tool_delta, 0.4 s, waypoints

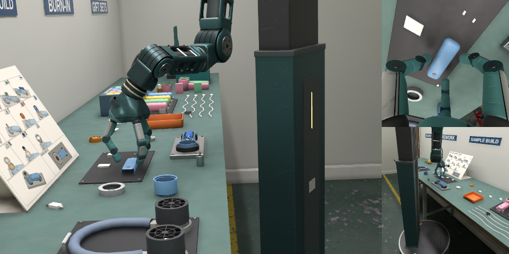R -162 340 1246, 0 100 0, 100 0 -4, 61, tips 0 -39 153, 34 19 152, -34 20 152. Base. Camera 379, -1 21 98, 100 5 0

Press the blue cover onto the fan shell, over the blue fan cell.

R500500519500500500501t500499500i500500500m500500500 B500500500
